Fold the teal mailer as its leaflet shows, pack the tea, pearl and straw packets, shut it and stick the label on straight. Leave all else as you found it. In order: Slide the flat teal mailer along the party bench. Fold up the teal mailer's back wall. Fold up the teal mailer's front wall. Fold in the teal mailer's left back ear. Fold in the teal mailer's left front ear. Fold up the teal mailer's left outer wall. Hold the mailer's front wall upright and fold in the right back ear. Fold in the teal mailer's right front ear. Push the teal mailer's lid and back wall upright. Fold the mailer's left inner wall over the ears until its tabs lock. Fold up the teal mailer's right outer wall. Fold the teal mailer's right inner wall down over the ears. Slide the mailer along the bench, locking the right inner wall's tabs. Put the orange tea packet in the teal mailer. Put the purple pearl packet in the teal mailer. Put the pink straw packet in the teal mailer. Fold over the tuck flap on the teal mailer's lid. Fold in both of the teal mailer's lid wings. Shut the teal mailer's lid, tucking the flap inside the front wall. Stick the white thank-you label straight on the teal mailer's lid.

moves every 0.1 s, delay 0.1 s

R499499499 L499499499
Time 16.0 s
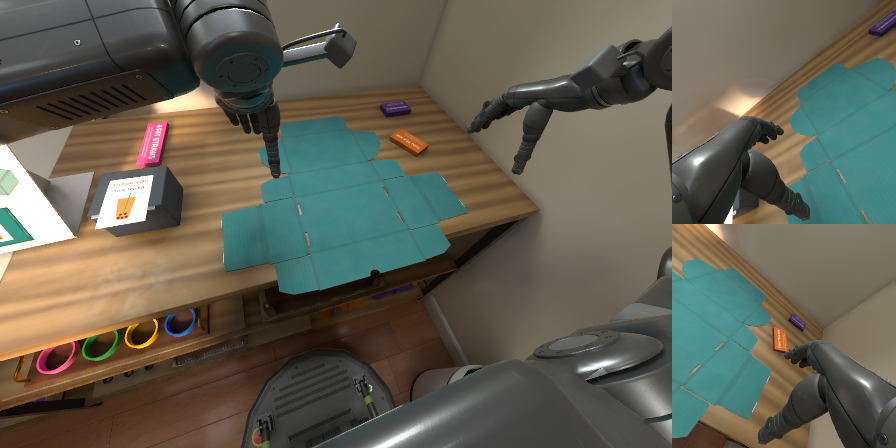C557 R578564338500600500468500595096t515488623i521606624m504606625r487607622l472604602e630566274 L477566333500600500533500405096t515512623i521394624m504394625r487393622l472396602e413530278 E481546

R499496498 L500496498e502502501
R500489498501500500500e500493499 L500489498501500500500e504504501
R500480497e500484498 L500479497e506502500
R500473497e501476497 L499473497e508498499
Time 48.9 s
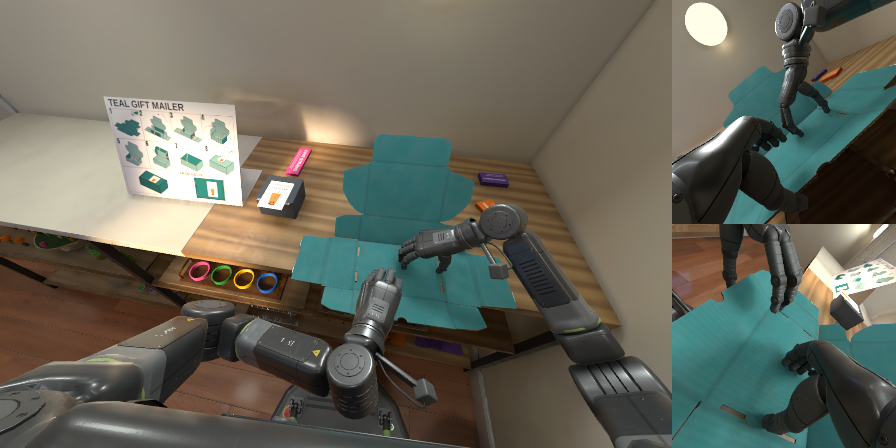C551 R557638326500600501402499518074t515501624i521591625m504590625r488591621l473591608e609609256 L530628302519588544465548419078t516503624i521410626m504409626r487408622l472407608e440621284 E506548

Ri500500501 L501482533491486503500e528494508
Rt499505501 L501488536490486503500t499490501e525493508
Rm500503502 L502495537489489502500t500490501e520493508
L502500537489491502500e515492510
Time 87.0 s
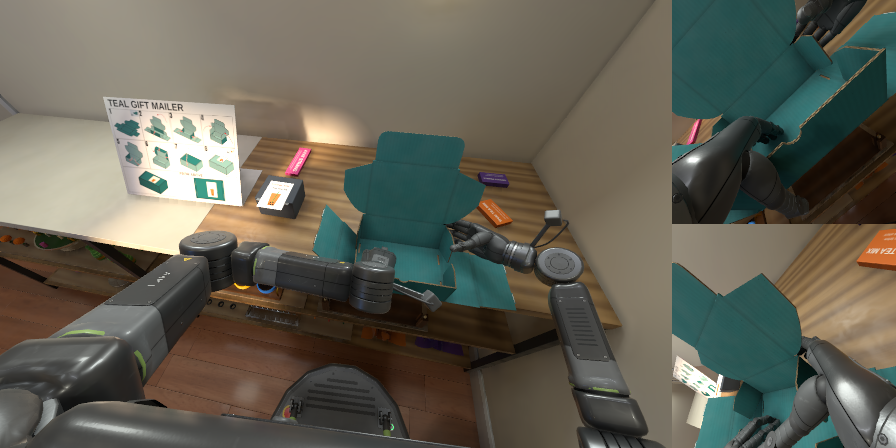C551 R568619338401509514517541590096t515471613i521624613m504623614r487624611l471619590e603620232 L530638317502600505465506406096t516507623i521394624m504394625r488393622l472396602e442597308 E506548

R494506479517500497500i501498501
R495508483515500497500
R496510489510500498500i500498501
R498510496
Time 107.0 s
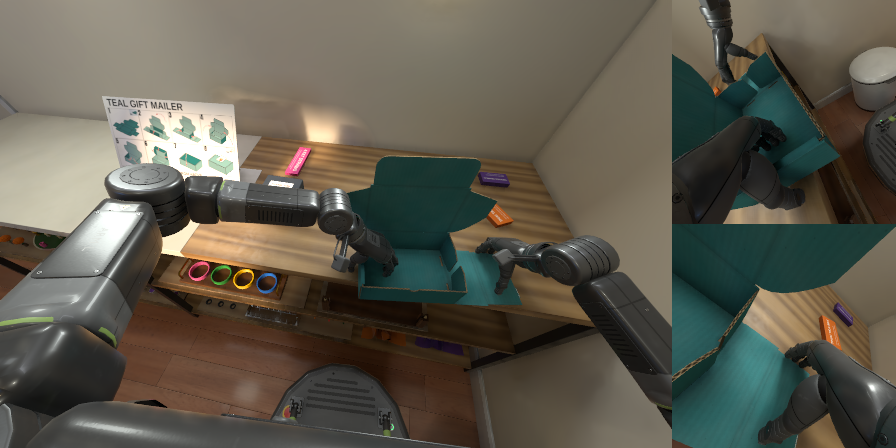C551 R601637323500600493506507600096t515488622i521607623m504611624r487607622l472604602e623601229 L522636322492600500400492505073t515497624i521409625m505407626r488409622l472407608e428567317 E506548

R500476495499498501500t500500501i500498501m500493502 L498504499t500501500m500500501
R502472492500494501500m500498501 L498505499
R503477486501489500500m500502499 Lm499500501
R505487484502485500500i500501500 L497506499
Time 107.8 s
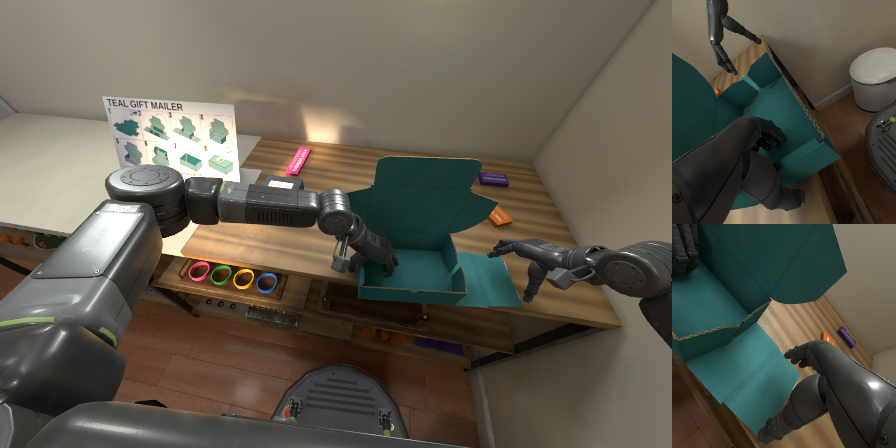C551 R604627313499600497476503597096t515488623i521606624m504606625r487607622l472604602e630589219 L523636322493600500400493506073t515498624i521409625m504409625r488409622l472407608e427567317 E506548

R507498486503481501500
R508498486504481501500 L496510500
R507499488503483501500 Lm499499500
R504499494502490500500 Lt500499501m498499501
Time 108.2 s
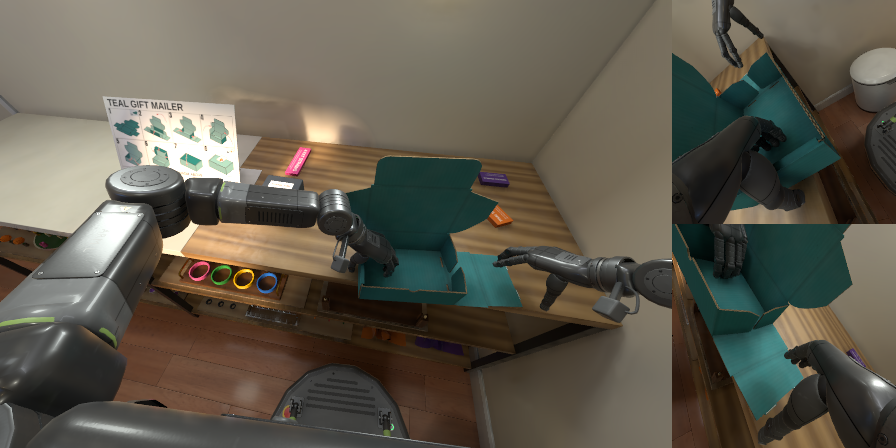C551 R607626308498600502451497587096t515488623i521606624m504606625r487607622l472604602e630587212 L523637323493600500400493506073t515498624i521409625m505409625r488409622l472407608e427568317 E506548

R501499499
hold
R499500501499500500500 Lt501499500i500501500m499500501
L497510500t501493501i500505501m500502501r500506500l500506501
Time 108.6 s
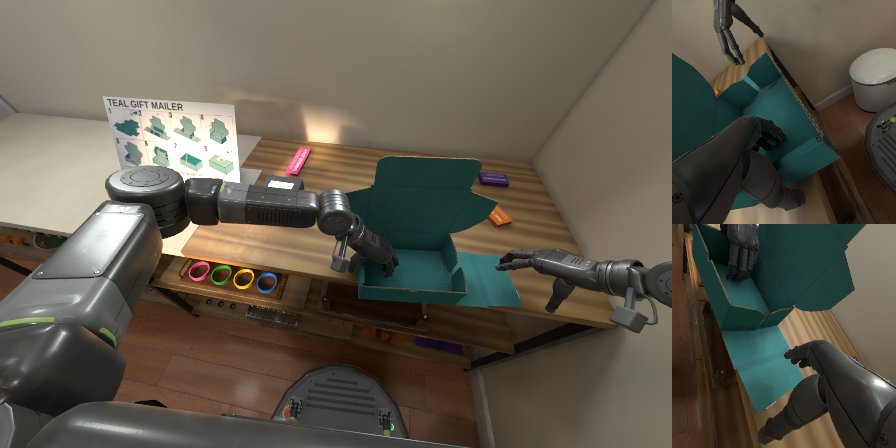C551 R608626307498600504446496584096t515488623i521606624m504606625r487607622l472604602e629588210 L523637323493600500400493506075t515499625i521409625m504409625r488409622l472407608e427568317 E506548

Rt500507502i500506498m500496500r500496500l500498501 Lt501493500m500503500
Rt499517502i502508497m500483501r500490502l500487506
Rt498528503m500483501r499483503l496485507
Rt499539501i503507497m498489503r497482502l496485506
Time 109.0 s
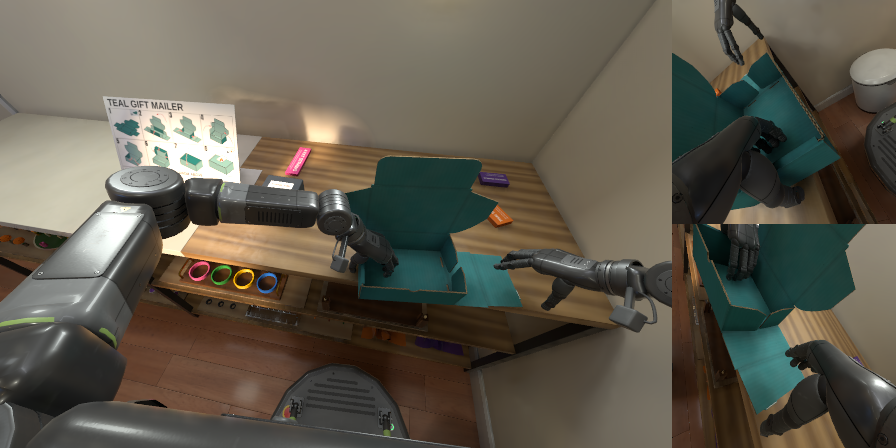C551 R608626307498600503446496584089t514499625i522612622m504595626r487600623l472597606e629587210 L523637323493600500400493506069t515494625i521409626m504411625r488414622l472413609e427568317 E506548

Rt502540495i502507496m500483498r497482501l497484504
Rt505540488i501507496m501483497r499483499l498484503
Rt507538483i500507496m502483497r501483498l500484502 Lt500500501i499503500
Rt508533477m501484495r502484497l503485500 Lt500501500m500499500
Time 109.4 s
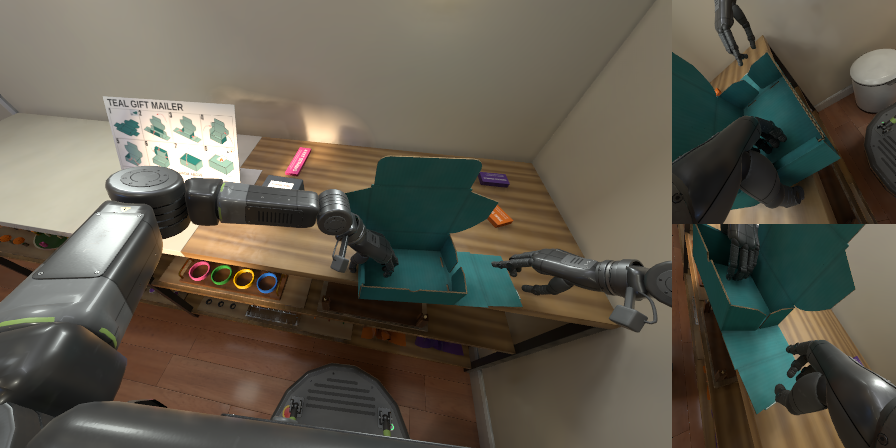C551 R608626307498600503446496584033t517548619i524617619m504575625r485576624l467576612e629587210 L523637323493600500400493505068t515494624i521409626m504411625r488415622l472413609e427568317 E506548

Rt508528474i501506496m500485494r502484496l505486499 Lt500502500i500502500
Rt506519478i501506496m500485494r502485495l506487498 Lt500501500
Ri501506495m500486492r502485494l505487497 Lt500501500m500499501
Rm501487491r502486493l505487496 Li500501500
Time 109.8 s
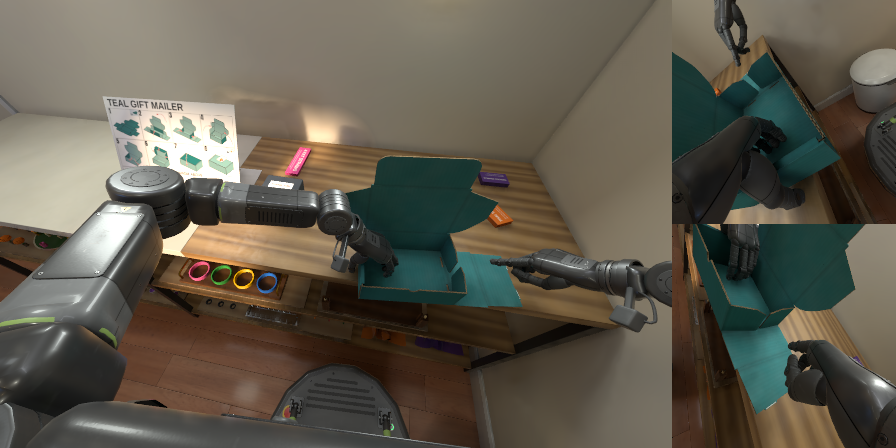C551 R608626307498600503446496584000t526582591i525625615m505556618r487556619l473558611e629587210 L523637323493600500400493505072t515497624i521409625m504411625r488415622l472413609e427568317 E506548

Ri500506495m501488491r502487492l505487495
Rt504499499m500489490r502487491l505488494 Lt500500501
Rm500490489r502488490l504488494
R500500500t505499499i501506495m500491489r502489489l506489493
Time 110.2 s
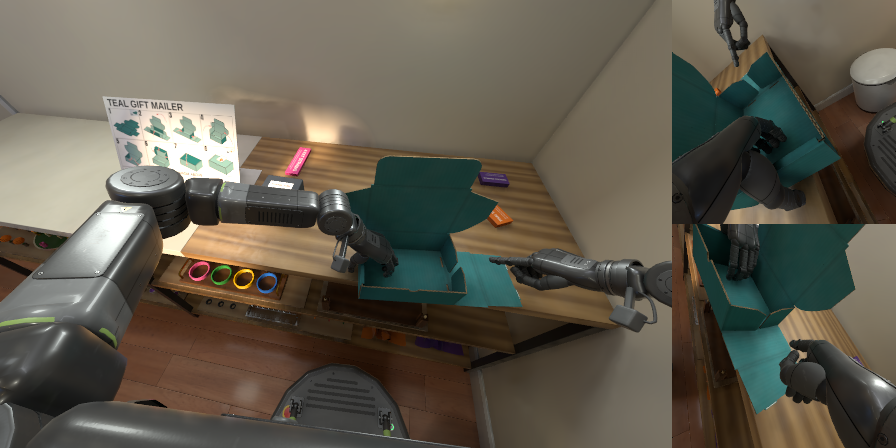C551 R608626307498600503446496584000t529583587i525628612m505540605r490538609l475543606e629587210 L523637323493600500400493505074t515500625i522409625m504411625r488415622l472413609e427568317 E506548

R501509489501497501500t505499499i501506495m500492488r501490489l507491493 Lt500495500i499503500
R502520474502492502500t505500498i501506495m500493488r501491488 Lt500491501i499505501m500501501
R503527464503490503500t504500500i501506495m500494488r501493489l506500497
R504529462503489503500t497500502i501506495m500497490r501496491l505499497
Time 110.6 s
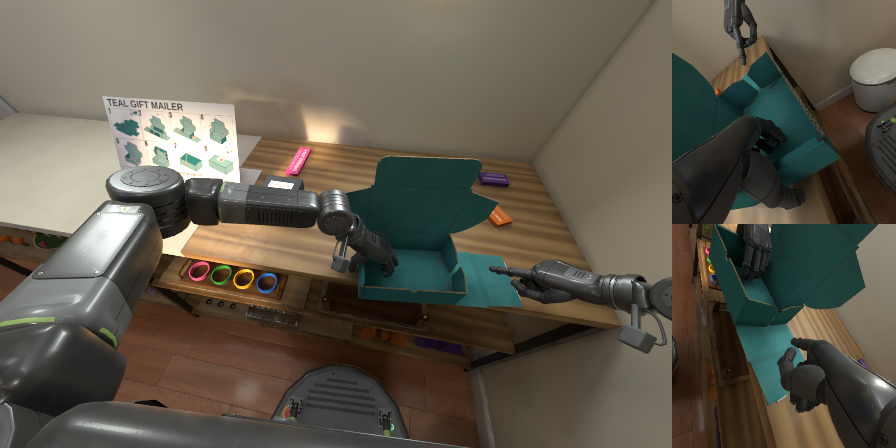C551 R609631300496600505441494580000t536583586i525632609m505530590r492525594l480533598e626591206 L523637323493600500400493506071t515497625i521409625m504411625r488415622l472413609e427568317 E506548

R504529463503489502500t494500502i501505495m500499493r500498493l505499496 Lt500495500
R504528464503489502500t493500501i500505494m500501494r500499494
R503528471503491503500t495500500i500505494m500501495r500500494l504500496
R500529480503494504500t496500500m500502495r500500495l505500496
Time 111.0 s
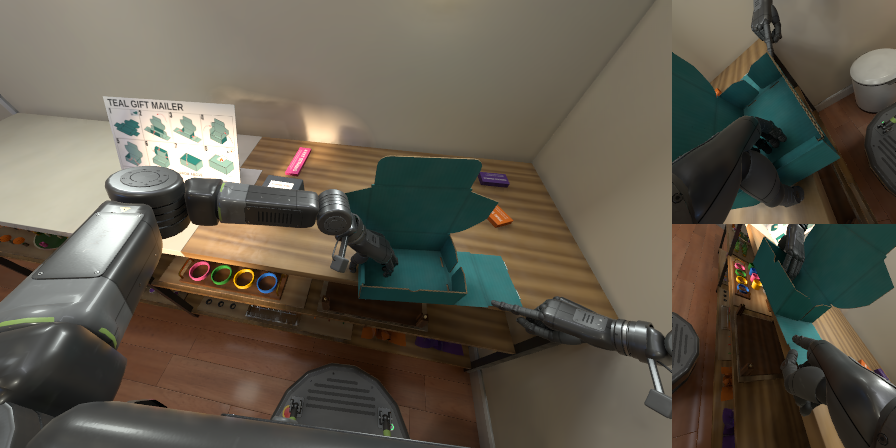C551 R610643285491599509430487570000t530583588i526636605m505529580r492523585l482531595e617597193 L523637323493600500400493506068t515494625i521409626m504411625r488415622l472413609e427568317 E506548

R497529492503497504500i501505494m500502495r500501495l505499496
R495528500504498504500i501505494m500502496r500501495l505499495 Lt500499500i500504500
R493520508i501505494m500503496r500501495 Lt500501500i500503500m500499500
R490509515501500501500i500505494m500503496r499501495l504500496 Lt500502500i500502500
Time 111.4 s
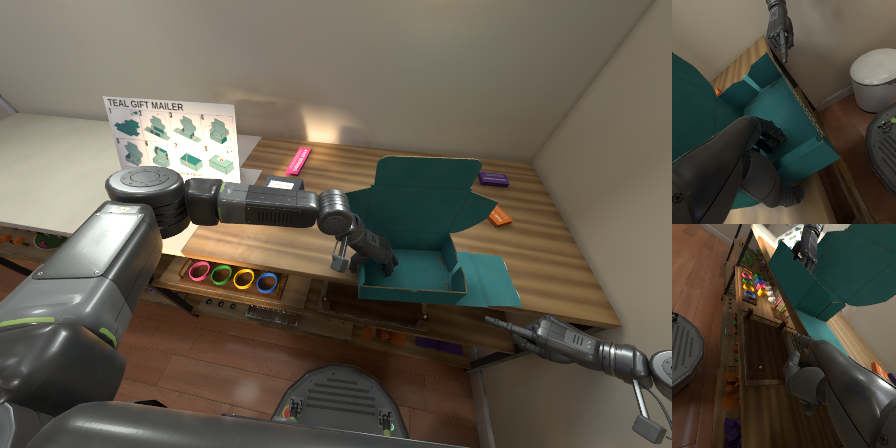C551 R609654281485598514428479566000t527583587i526639602m505531574r492524578l483530590e611602190 L523637323493600500400493506068t515494625i521410625m504411625r488415622l472413609e427568317 E506548

R489500519i500505494m500503496r499502495l504500495 Lt500502500
R489498519i500505494m500503496r499502495 Li500501500
R494493515i501505494m500503496r500502496l504499495 Lt500501500
R500485511500499500500m500503496r500502496l504499495
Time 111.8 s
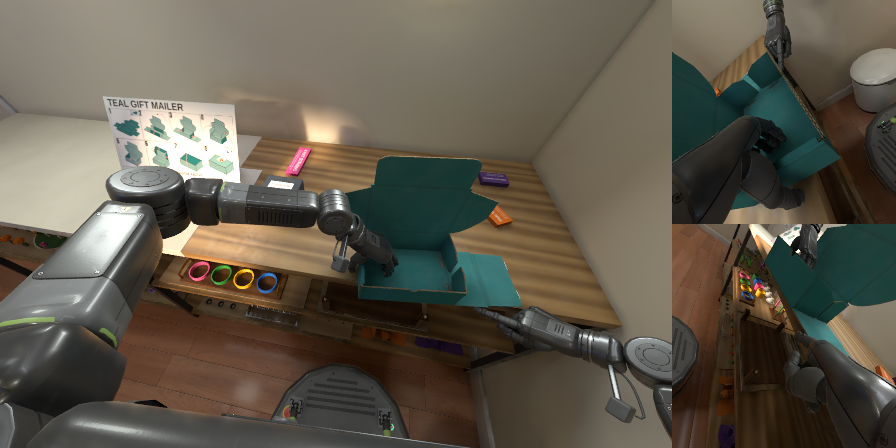C551 R605655288484598514428479566000t527583587i526643598m505536568r492527571l483529586e611604195 L523637323493600500400493505072t515497624i521409625m504411625r488415622l472413609e427568317 E506548

R508476512500497499500i501503496m500503497r499502496l503500495
R513472516499494498500i499504494m500503498r499503496l501501497
R516470520497490497500i497504494r499503497l501501498
R515470520497488497500i496505493m500501499r499503496l502500496
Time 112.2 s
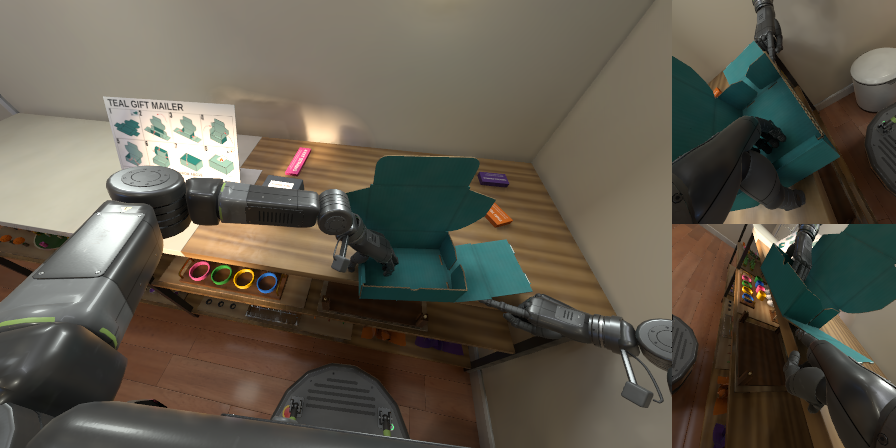C551 R608647292486598512424481562000t527583587i528645596m505539564r491531566l484528581e616602199 L523637323493600500400493505073t515498624i521409625m504411624r488415622l472413609e428568318 E506548

R513470521498485498500i496505493r499503496l502500495 Lt500501500
R511471523498483498500i498504494r499503496l501500495
R508472525499482499500i501504494r499503497l501500495
R503474526500482501500i505503494r500503497l501500495
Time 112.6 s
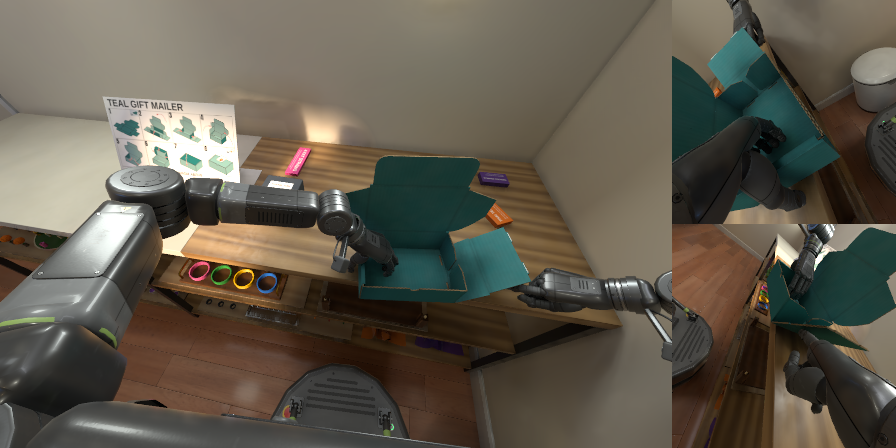C551 R614635300488599506411486544000t527583587i524647593m505540564r490535561l483527576e626594213 L523637323493600500400493505074t515499624i521409625m504411624r488415622l472413609e427568317 E506548

R500476526500482502500i508501497l501500496 Lm500498501
R500476526500481501500i509500498l501501496
R500483519501487501500i507503494l501501496
Ri502504493l500501496
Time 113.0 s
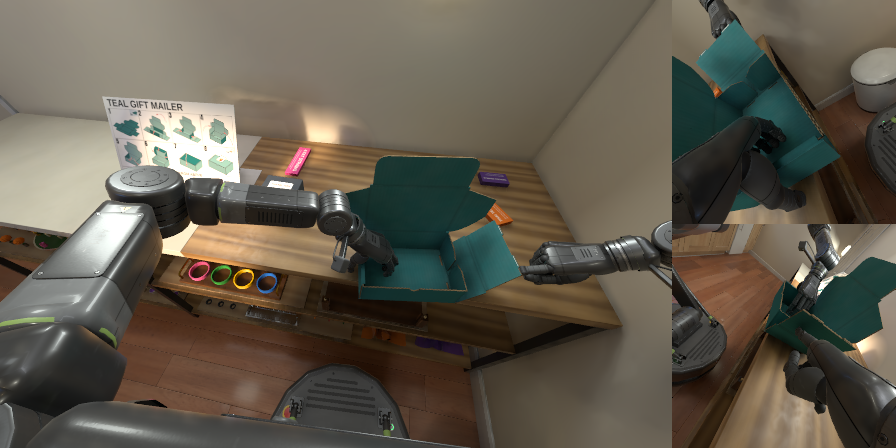C551 R614626310485599503403485520000t527583587i532646594m505540564r491537558l483528571e630590232 L523637323493600500400493505074t515500624i521409625m504411625r488415622l472413609e427568317 E506548

R499498502500499500500i495505493l500501496
Ri488505493l500501496 Lt499499500
Ri488505493l500502496
Ri488501496l500502497
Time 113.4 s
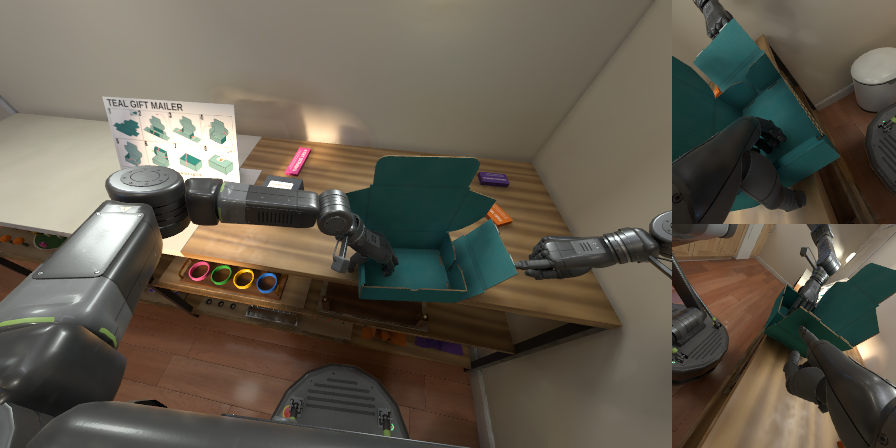C551 R614625311485599503403485518000t527583587i526650588m505540564r491537558l482529566e629590236 L523637323493600500400493505074t515499624i521409625m504411625r488415622l472413609e427568317 E506548

R496497501501500503500t493469528i497471528m500502532r499500531l498511527
R490493502501498509500t488434537i501461534m499536561r497533561l491547545
R484490503502497514500i503461529r497541557l489547538
R481488504502496516500i501478512m499534527
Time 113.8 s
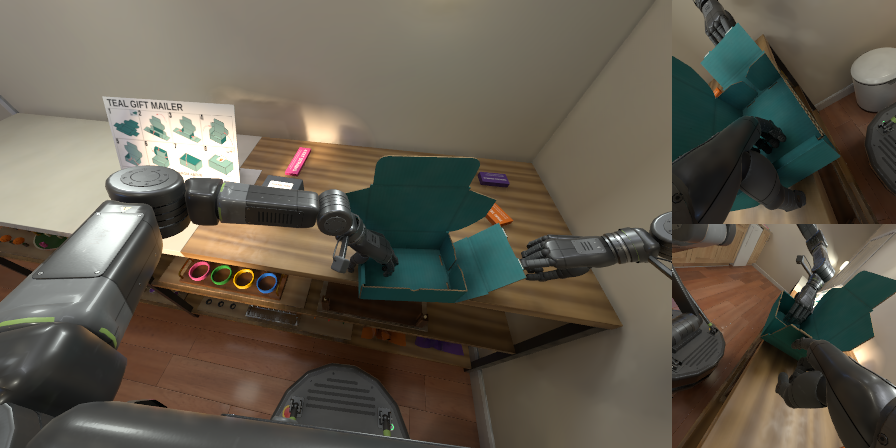C551 R612623311477597503404477516029t519542620i520620617m505553613r489548607l469552605e629591236 L523637323493600500400493505074t515499624i521409625m504411625r488415622l472413609e427568317 E506548

R481488503502497516500t498484502i500485506
R482489503502497517500t500495500i500489502
R482489503502496516500t500498500i500491501
R481490504502496515500t500496500i500491500
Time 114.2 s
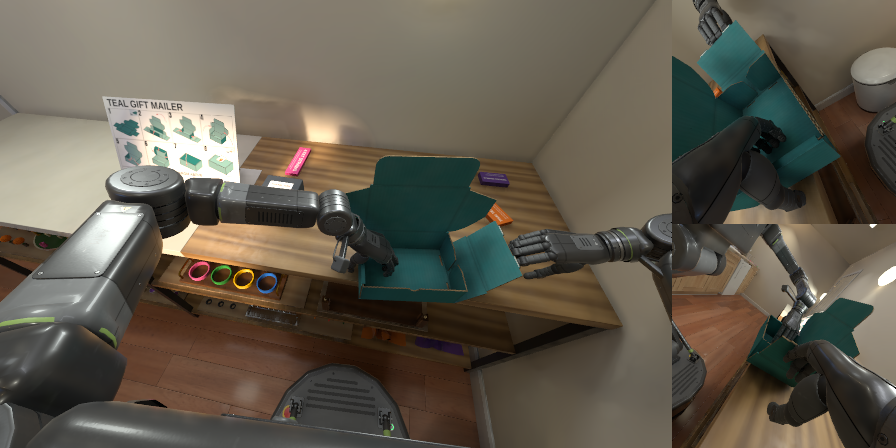C551 R604619312455589505411455511054t515517625i521597626m504576625r488576622l472578609e626595239 L523637323493600500400493505074t515499624i521409625m504411625r488415622l472413609e427568317 E506548

R475493504501497511500t500501500i500490500
R468501503500499503500i500490500
R463506502500500496500i500490500e495507494
R465509502500500494500t500502500i500501500e497505494
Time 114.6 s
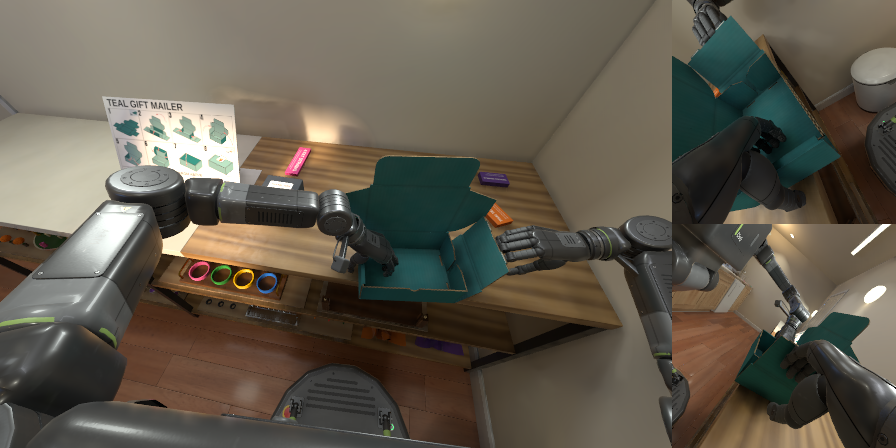C551 R593617314446584504416446507048t515517625i521584626m504575625r488576622l473578609e622600241 L523637323493600500400493505074t515499624i521409625m504411625r488415622l472413609e427568317 E506548

R471503502499500496500t501515497i500496499m500497499
R477491501499500498500t502526494i500490499m500494499
R480483501t502525493i500487498m500494498
R477486502t499487502i500498500m500505501
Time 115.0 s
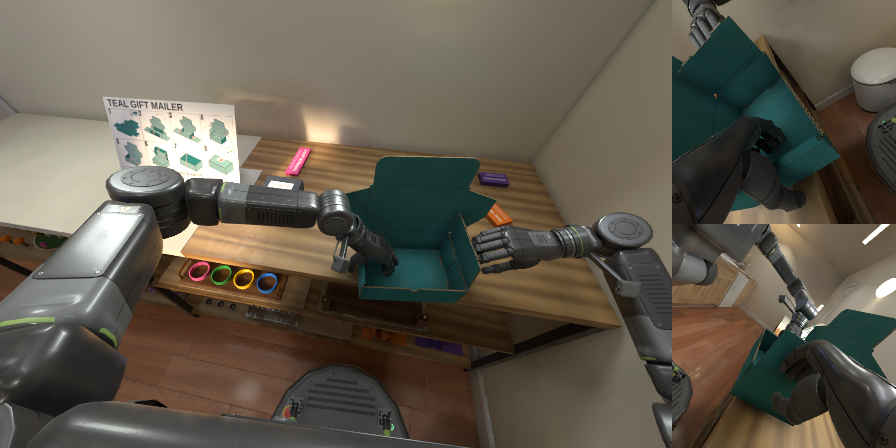C551 R582617314450587504414450507022t516536621i521575625m504570624r488576622l473578609e621602240 L523637323493600500400493505074t515499624i521409625m504411625r488415622l472413609e427568317 E506548

R474497502m500509502
R475509502m500511503
R479518501500500499500i500506502m500507502
R485522502500500495500i501506501m499506501
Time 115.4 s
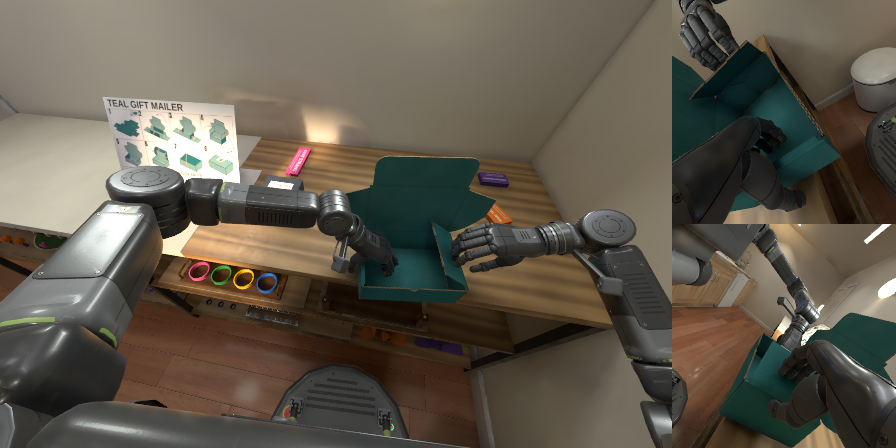C551 R573617315450587504414450507040t515519624i521573625m504576625r488576622l473578609e619603241 L523637323493600500400493505074t515499624i521409625m504411625r488415622l472413609e427568317 E506548

R490520502499500490500i501504501
R493516502499500485500i500501500
R494513502498500481500i500499500m500500501
R494511502498500480500m500499500
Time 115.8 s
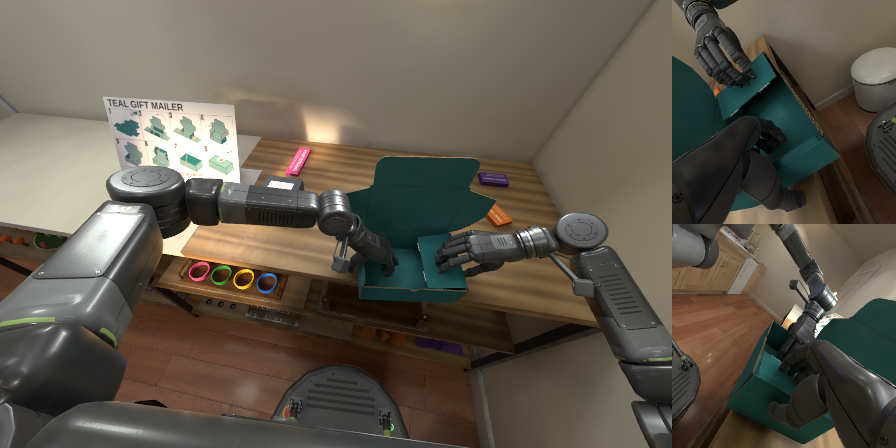C551 R570624315464593503407464507046t515517624i521578626m503581626r488576622l473578609e619605242 L523637323493600500400493505074t515499624i521409625m504411625r488415622l472413609e427568317 E506548

R495512502499500481500t500504499i500497499r500497500l500497500
R496514501499500485500t501508499i500496499m501498499
R497517501499500488500l500497500
R497519500499500491500m500498499
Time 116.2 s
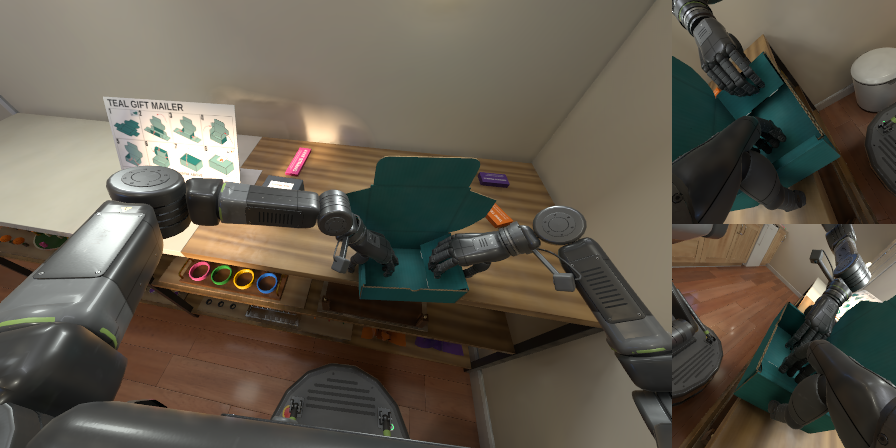C551 R569629315488599501401488508042t515520624i521575625m504579625r488574622l473576609e620602245 L523637323493600500400493505074t515499624i521409625m504411625r488415622l472413609e428568317 E506548

R497517500500500494500t500507499i500497500r500499500l500499500
Rt500508499m500498500r500498500
Rt500507499l500499500
Rt500504500i500500501m500500501
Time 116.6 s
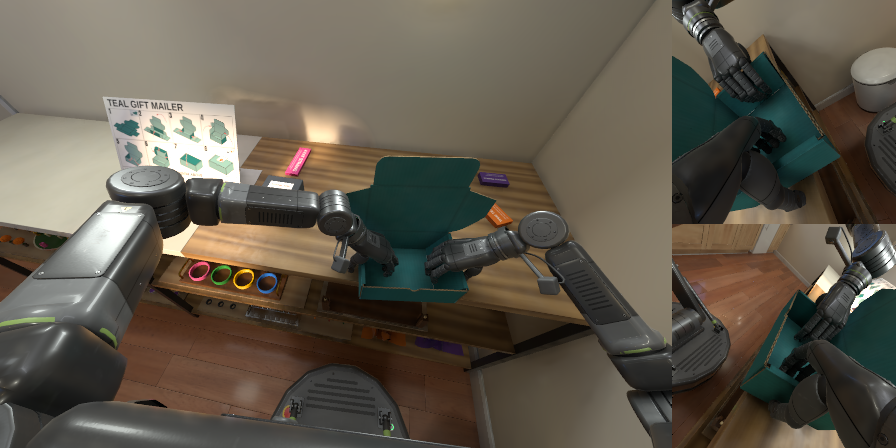C551 R569634315495600501400495508039t515520624i521573625m504577625r488573622l472575609e619602246 L523637323493600500400493505074t515499624i521409625m504411625r488415622l472413609e428568317 E506548

Rt500503500i500501500m500501500
Rt500505500 L496509499t500497501i500502501m500499501
R500501501497499501500t501515497i500494499m500497499r500498499 L498506498t500492501i500504501m500500501
R501501501493498502500t501516497 L500502497
R502501501491497504500t501517496i499492499m500496499l500499500 L502498496499500503500
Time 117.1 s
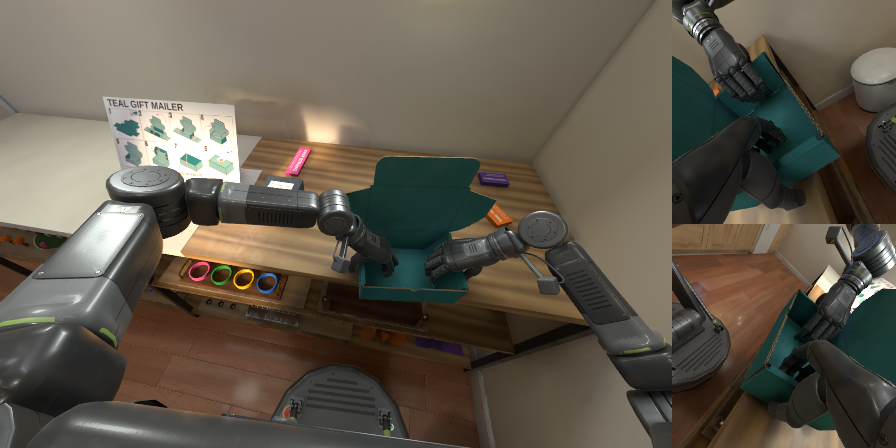C551 R569634315495600500400495508039t515521624i521573625m504577625r488572622l472574609e619602246 L523637323493600500400493505072t515497625i521409625m504411625r488415622l472413609e428568317 E506548

R502500500489497505500t501517497i499492499m500496500r500498500l500497500 L503494496i500504500
R503499500488497505500t501517496i500492499m500496500 L502494496500499501500
R502499500488496505500t501518496i500492499m500496500l500497500 L500496497
R502499500488496505500t501518495i500491498m500496499r500498500l500497500 L497498498500500499500
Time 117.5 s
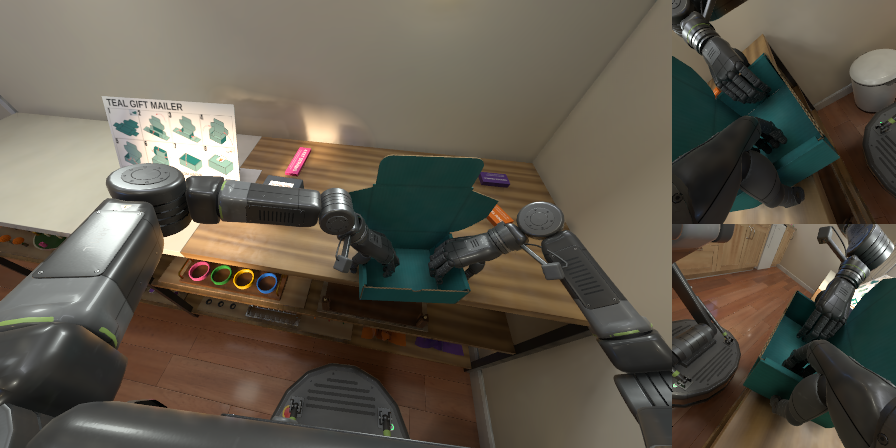C551 R571635315491599485400492505027t515527623i521568625m504572624r488570621l472572609e617602251 L523635321492600499400492504067t515494625i521413626m504411625r488415622l472413609e428567317 E506548

R502499499488496504500t501518495i500489497m500496499l500497500 L496498499500500498500
R501499499492497503500t501519494i500487496m500495499r500497500l500497500 Lt500495500i500503500m500503500r500503500l500502500
Ri499485496m500495499r500497499 Lt500495500i500504500
Rt500519494i499484496m500494499r500496499l500498500 Lt500494500i500504500m500504500r500503500l500503500
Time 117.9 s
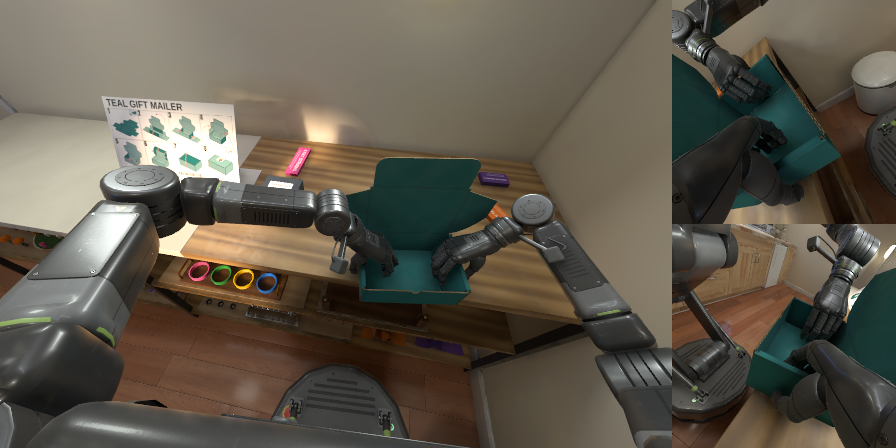C551 R572635314487595470401487502022t516532623i521568625m504569624r488569621l472568609e615602257 L522635321494600499400494504063t515491625i521414626m504412626r488415622l472414609e426567316 E506548

Rt501521493 Lt500502499i500502500r500502500l500503500
R500499499498499501500t501523492i500484495m500494498l500498500 L498499499t500499499i500505500m500505500r500505500l500506500
R501498499494498502500t501525491i500482494m501493498l501498500e501493508 L497498498501500499500t500497500m500505500r500505500l500506500
R501498498492498502500 L496498498501500498500t500496500i500505500m500505500r500505500l500506500
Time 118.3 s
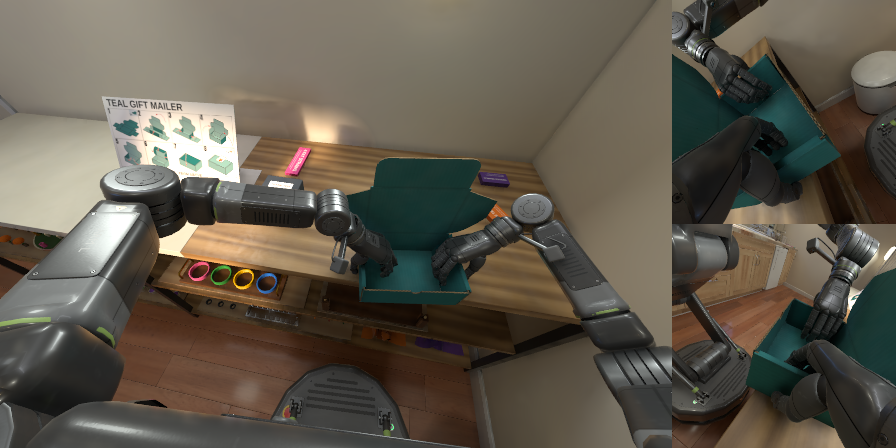C551 R572635314486594469401486501020t516532623i521567625m504568624r488568621l472567609e614602258 L522635321494600499400494504056t515489624i521419626m504416626r488419622l472419609e426567316 E506548

Rt501525490i499481494m501493498r500497500l500498500 L495499499t500496500i500505500m500505500r500505500l500506500
R499498499t501525489i499480493m500492498r500497500l500498500 L495499499500500498500t499496500i500505500m500506500r500505500l500506500
R499497499t501525489i499480493r500497500 L495499498500500497500t499496500i500506500m500506500r500506500l500505500
R499497499t501526488r500496499l500498500 L495499498500500497500t500496500i500506500m500506500r500506500l500505500
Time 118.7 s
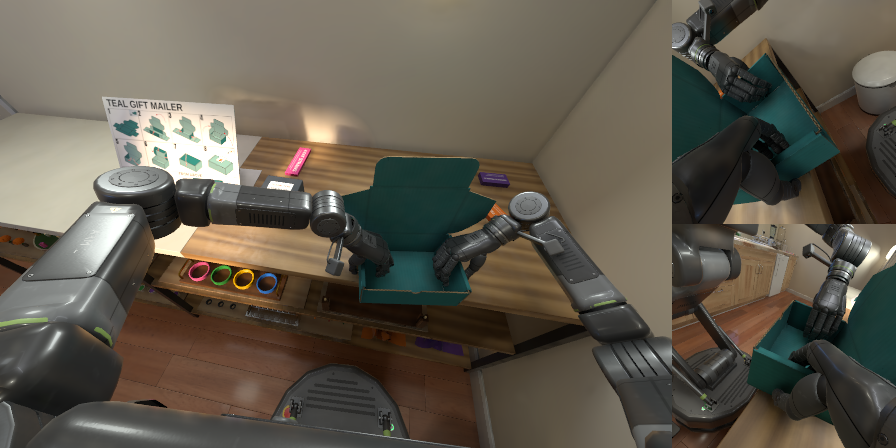C551 R573634314485592463401484501014t516536623i521564625m504565624r488565621l472564609e614600260 L521635321496600500400496504044t515483625i521425626m504423626r488426622l472427609e423567316 E506548

R499497499t501527488i499480493m500494498r500498500 L495499499500500497500t500495500i500506500m500506500r500506500l500505500
Rt501528487m500494498r500498500l500498500 L495499500t500495500i500506500m500506500r500506500l500505500
Rt502528487i499479492m500493498r500498500l500498500 L495499499500499498500t500495500i500506500m500506500r500506500l500505500
Rt502528486i499479492m500493498r500498500 L495499499500499497500t500495500i500506500m500506500r500506500l500505500
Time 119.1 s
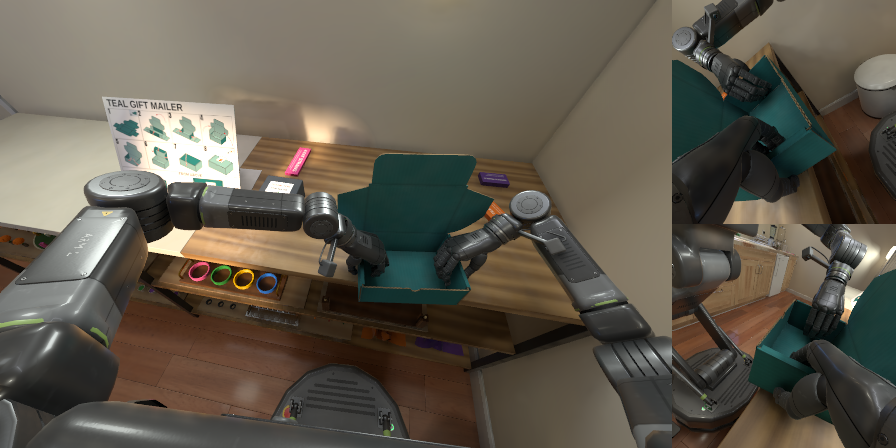C551 R573633314485592463401484501007t515539622i520561625m504562623r488562621l473562609e615600260 L519635320500600500400500504031t515478625i521433626m504431626r488433622l472433609e420568314 E506548

Rt503528485i500479491r500498500l500498500 L495499499500500497500t500500499i500506500m500506500r500506500l500505500
L495499499500500497500t500501500i500506500m500506500r500506500l500505500
Rt503528486i500478491m501494498r500497499l500498499 L495499499t500502500i500506500m500506500r500506500l501505500
L496499499500500498500i500506499m500506499r500506500l501505500
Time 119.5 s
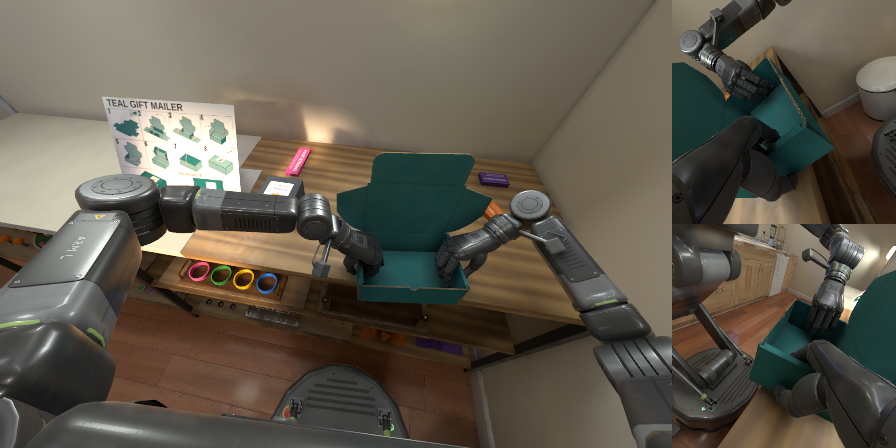C551 R573633314485592463401484501003t516541622i523559625m504559623r488560620l472560609e615600260 L518634320503600500400503503021t515476624i521440626m504438626r488441622l472439609e417569313 E506548

Li500507500m500506500r500506499l500505500
Rt501529484l501500500 Li500506500m500505500l500505500
L499499499m500505500l500503500
Lt501485497i500508497m500502498l500505500
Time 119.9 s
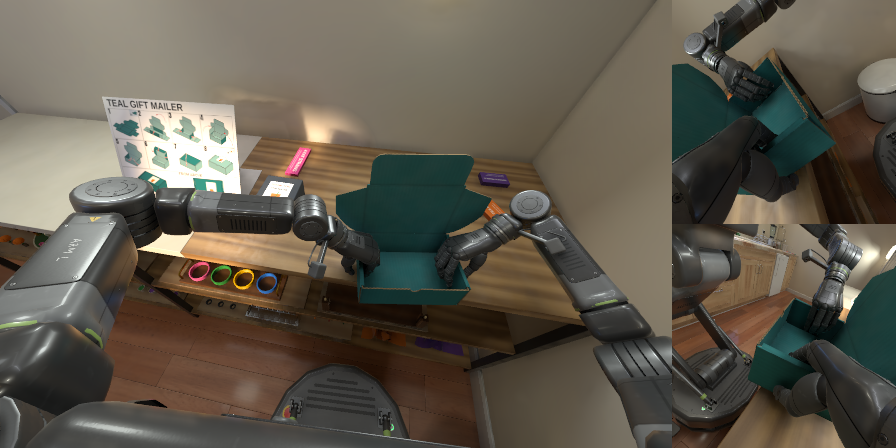C551 R573633314485592463401484501003t517541622i524559625m505559623r488559620l473559608e615600260 L517634320505600500400505503015t515477625i521447626m504446626r488447622l472446609e416570312 E506548

Lt503471491i499515493m500505496r500503499
Lt505461483i498521489m501508495r501504498
R498499500t500526487i496482492 L498499501t504468485i498519490m501507496l501502499
R494499508499501500500t498519492i496486495m500497499r500499500 L495499510t502475491i498516493m500506498l502503499
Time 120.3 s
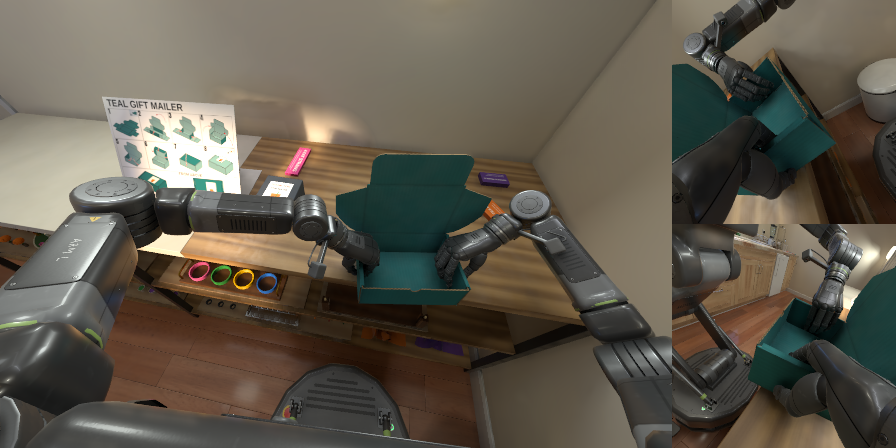C551 R573633314485592463401484501003t517541622i524559625m505559623r488559620l473559609e615600260 L517634320505600500400505503004t516468623i521450625m504449623r488449621l472449610e416570312 E506548

R490499516499502501500t497513495i497489496m500498499r500500501l500501500 L491499521500501500500t501481494i499513495m500504499r500501499
R487499522500502501500t497509497i498491497m500499500 L488499527499502500500t501484496i499511496m500503500r500501500l501502499
R487499522500503500500t498507497i499493497m499500500 L488499528499503500500t501487496i498509496m500502499
R488499522500503500500t498506498i500494498m500501500l500501500 L488499528500503499500t500488497r499500500
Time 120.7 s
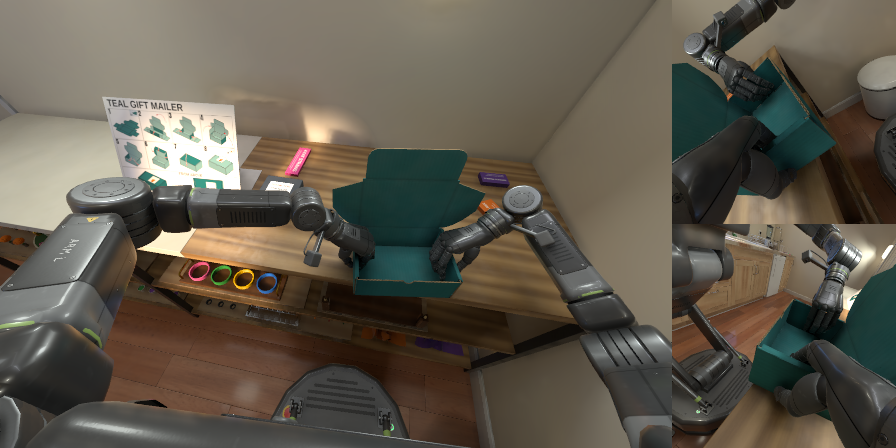C551 R570633319484591463401484502004t515539623i521559625m504559624r487559621l473560609e611600265 L515634327505600500400505505004t516469624i523450626m505449624r488449621l473450609e415570312 E506548

R488499522500503500500t498504499 L488499527t500489497i499507497m500501499l500501500
R488499521500503500500t499504499i500492498l500501500 L488499526501502500500t500490497i500506498m500499500
R488499522500503500500i499493498l500502500 L488499527500503500500l501500500e504500502
R488499522500503500500 L488499527500503500500t501491498i499505498r501500500l501501500
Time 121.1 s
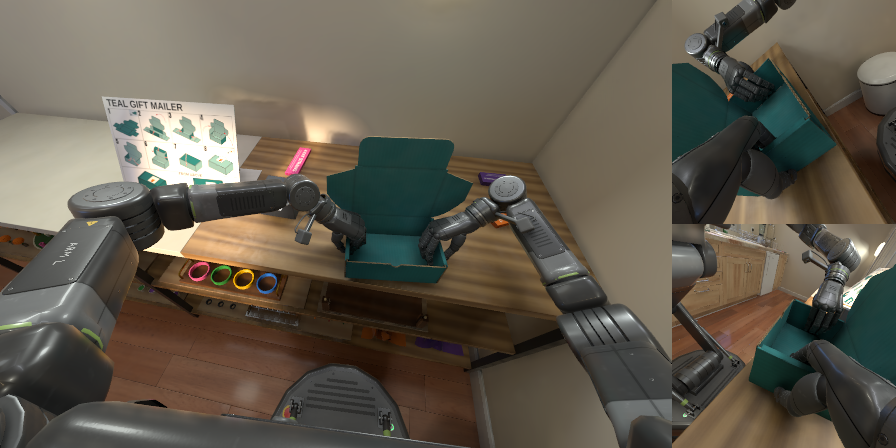C551 R565633328483591463402484506006t514539623i521560625m504561624r488559621l473561609e606600272 L510634338505600499401506509005t515470624i521451625m504449624r487449621l472450609e415572311 E506548

R488499522500503500500m500500501 L489499528500502500500m500501500
R488499521500503500500t500504499l499501500 L489499526500502500500
R488499521500503500500t500503499 L489499526500503500500t500492498
R488499521m500499500 L488498527501503500500
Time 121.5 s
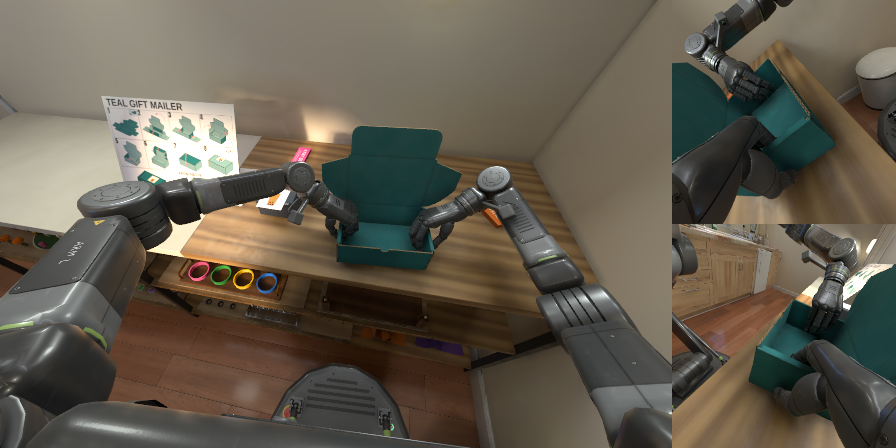C552 R560633337481591464402484510006t514539623i520559625m504561625r488559621l473563609e600597280 L506634349505600499401506513005t515470624i520451625m504449624r488449621l472450610e418572312 E506548

R489500520500502500500 L489499525
R493506513500502500500 L493500516500501500500r500499500
R498511504 L497501506
R501515498 L499502500l500501499
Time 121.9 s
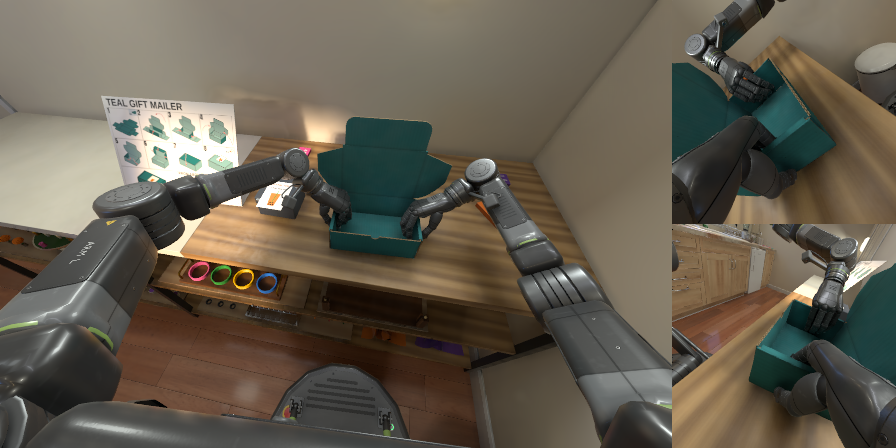C552 R556634345480591464402484513006t515538623i520559625m504560625r488559621l472564609e594594286 L502634359506600499401506516005t515470624i520451625m504449624r488449621l472450610e422573313 E506548

R501517497t499504499 L500502499t501492498
R501518498t501506499i500495499 L500503500
R501519498
L500502501
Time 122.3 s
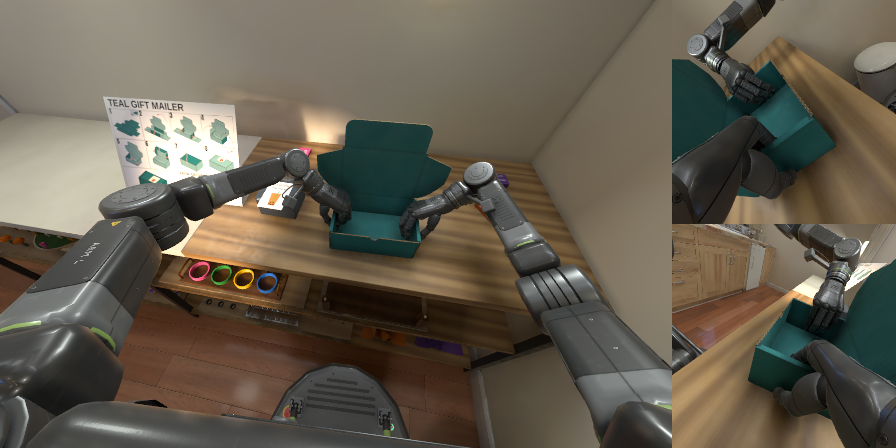C551 R556636347480593469402483512006t515538624i520559625m504560625r488559621l472563609e594595287 L502635360506600499401506516005t515471624i520451625m504449624r488448621l472450609e423574315 E506548

R501517497493501500500
Rt499506498
hold
hold
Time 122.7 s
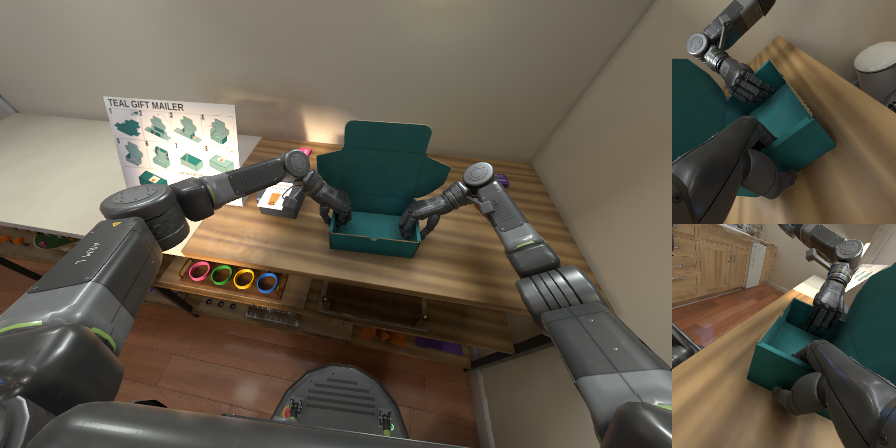C551 R556636348480594472402483511006t517538624i521558626m504560625r488559621l472563609e594596287 L502636360506600499401506516005t515471624i520451625m504449624r488448621l472450609e424575315 E506548

R501512496t499503499i500498499 L500497501t501496499i500502499
R501508496t500500501i500501500 L500495501t500501500i500499500
R501505496t500499500m500501500r500501500l500501500e498495505 L500494501m500499500r500499500l500499500
R501501496t500498500i500501500m500502500r500502500l500502500 L500495500t500501500i500498501m500498500r500498500l499498500
